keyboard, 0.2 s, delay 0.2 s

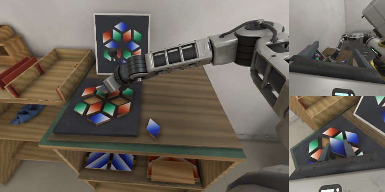R -155 344 428, -65 64 40, 52 0 86, 42. L -319 -73 169, 92 7 39, 34 36 -87, 110. Base. Head -25 43. Camera 429, 0 68 73, 100 0 0

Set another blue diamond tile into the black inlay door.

R> a19 f8 s7 x10
